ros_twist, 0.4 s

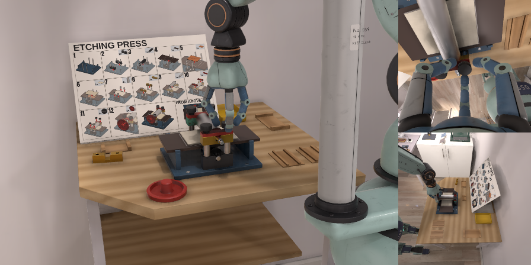R 359 215 124, 0 0 -100, -70 -72 0, 37, tips 0 -26 146, 23 13 146, -23 13 146. Base. Camera -558 561 482, 89 -27 -36, -30 -95 -2

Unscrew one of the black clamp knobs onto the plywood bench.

twist: {linear: {x: 0.000, y: 0.000, z: -0.001}, angular: {x: 0.00, y: 0.00, z: 0.00}}
gripper: {position: 0.026}
thumb: {thumb_x: 0.000, thumb_y: 0.016, thumb_z: -0.001}
index: {index_x: -0.014, index_y: -0.007, index_z: 0.000}
middle: {middle_x: 0.014, middle_y: -0.009, middle_z: 0.000}
cmd_vel: {linear: {x: 0.000, y: 0.000}, angular: {z: 0.000}}
